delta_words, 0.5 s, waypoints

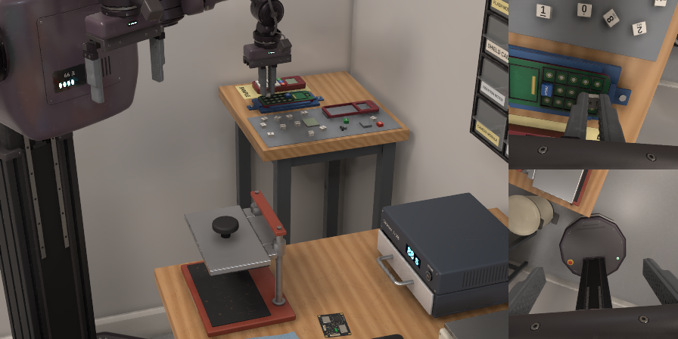R -207 523 1268, 0 100 0, -71 0 -71, 110. L 26 835 1978, 0 100 0, -92 0 -40, 11. Base. Camera 880, 0 47 88, 100 1 0

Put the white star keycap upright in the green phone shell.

R near 1 tipaway 0 L left 8 down 1 away 18 cw 6 close 3 B500500500
